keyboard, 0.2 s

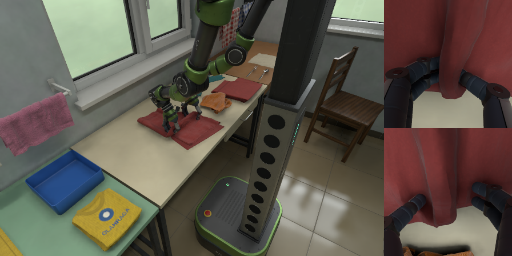R -23 813 1147, -2 100 1, -82 -2 57, 64, tips 0 -40 145, 12 41 146, -12 41 147. L -133 813 994, 0 100 1, 82 1 -57, 5, tips 0 10 142, 12 -12 144, -12 -12 144. Base. Camera 979, -2 62 78, 100 3 0

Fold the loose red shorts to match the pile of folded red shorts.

R> r5 z4 thumb 0 -4 0 index 0 4 0 middle 0 3 0 L> x5
